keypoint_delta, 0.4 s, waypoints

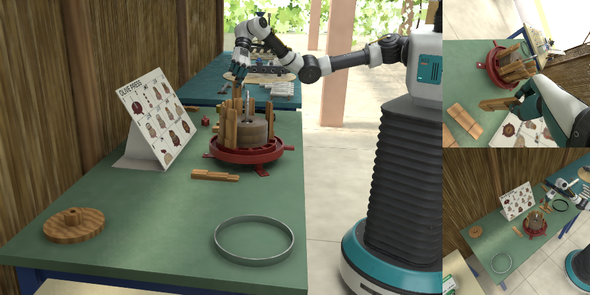R 61 344 1574, -34 94 -6, 16 0 -99, 0, tips 16 36 124, 16 56 126, 6 45 63, -10 43 56, -22 42 50. Base. Camera 560, 0 36 93, 100 0 0

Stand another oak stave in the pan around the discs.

R500500500499501504500501495t502510497i501489496m500500500r500500500l500500500 B439526544
